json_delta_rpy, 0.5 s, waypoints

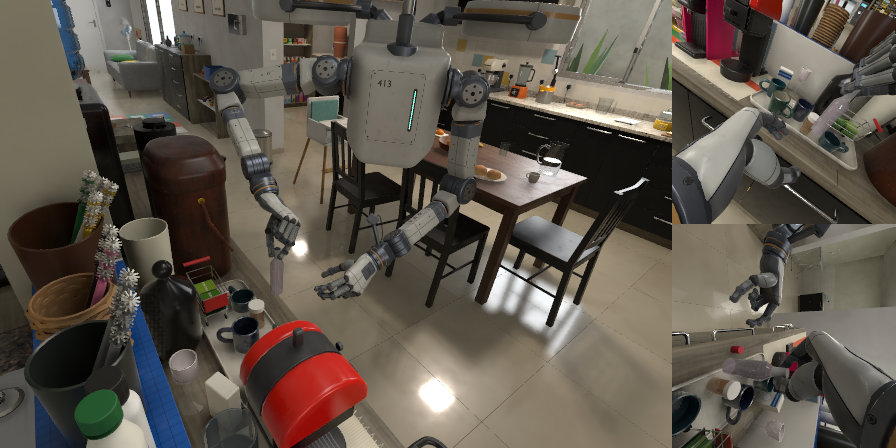R 394 -227 194, 63 -8 -77, 13 99 0, 0, tips 16 36 124, 16 57 125, 6 45 63, -10 42 56, -22 42 51. L 345 -118 87, 0 -87 -50, -100 0 1, 51, tips 15 -14 124, 24 -80 125, 7 -80 125, -10 -40 66, -22 -39 60. Camera 1075 -9 694, -86 -10 -50, -16 99 7

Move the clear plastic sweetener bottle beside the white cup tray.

{"right": {"position": {"x": -10.9, "y": 4.3, "z": -64.0}, "rotation": {"roll": 0.0, "pitch": 0.0, "yaw": 2.2}, "thumb": {"thumb_x": 2.1, "thumb_y": 18.7, "thumb_z": -7.2}, "index": {"index_x": 3.1, "index_y": -18.7, "index_z": -7.7}, "middle": {"middle_x": -0.1, "middle_y": 0.1, "middle_z": 0.0}, "ring": {"ring_x": -0.4, "ring_y": 0.0, "ring_z": -0.1}, "little": {"little_x": 0.6, "little_y": -0.8, "little_z": 0.2}}, "left": {"position": {"x": -0.4, "y": -0.4, "z": 0.5}, "rotation": {"roll": -0.1, "pitch": -0.4, "yaw": 0.0}, "grip": 0.53, "thumb": {"thumb_x": 0.1, "thumb_y": -0.2, "thumb_z": -0.3}, "index": {"index_x": 0.0, "index_y": -0.1, "index_z": 0.0}, "middle": {"middle_x": -0.7, "middle_y": 0.7, "middle_z": 0.0}, "ring": {"ring_x": 0.0, "ring_y": 0.0, "ring_z": 0.1}, "little": {"little_x": 0.4, "little_y": 0.0, "little_z": -0.7}}}
